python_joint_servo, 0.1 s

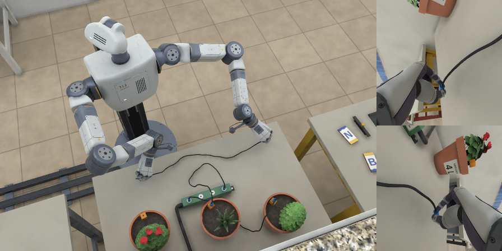R joints 93 11 -129 117 61 -107 125, 416 -155 52, -11 -53 -84, 92 -38 12, 3, tips 17 33 125, 16 58 126, 7 45 63, -10 42 56, -22 42 51. L joints 39 70 -59 99 15 -54 42, 574 504 54, 13 52 -84, -99 3 -14, 3, tips 15 -33 124, 16 -58 125, 7 -45 63, -10 -43 56, -22 -42 51. Torso joints 674. Base. Camera 1007 -219 1540, -42 24 -87, 52 85 -1
right.servo_j([1.623, 0.190, -2.244, 2.036, 1.065, -1.862, 2.189])
right.gripper.move(0.003)
right.move_thumb(0.017, 0.033, 0.125)
right.move_index(0.016, 0.058, 0.126)
right.move_middle(0.007, 0.045, 0.063)
right.move_ring(-0.010, 0.042, 0.056)
right.move_little(-0.022, 0.042, 0.051)
left.servo_j([0.687, 1.230, -1.036, 1.733, 0.270, -0.948, 0.741])
left.gripper.move(0.003)
left.move_thumb(0.015, -0.033, 0.124)
left.move_index(0.016, -0.058, 0.125)
left.move_middle(0.007, -0.045, 0.063)
left.move_ring(-0.010, -0.043, 0.056)
left.move_little(-0.022, -0.042, 0.051)
torso.move(0.674)
base.move(0.000, 0.000, 0.000)

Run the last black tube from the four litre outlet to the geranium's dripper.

right.servo_j([1.683, 0.300, -2.210, 2.100, 1.012, -1.825, 2.258])
right.gripper.move(0.000)
right.move_thumb(0.017, 0.045, 0.122)
right.move_index(0.018, 0.047, 0.122)
right.move_ring(-0.010, 0.043, 0.056)
left.servo_j([0.705, 1.185, -0.985, 1.788, 0.332, -1.041, 0.838])
left.gripper.move(0.000)
left.move_thumb(0.016, -0.043, 0.121)
left.move_index(0.018, -0.049, 0.122)
left.move_middle(0.007, -0.045, 0.062)
left.move_ring(-0.010, -0.042, 0.057)
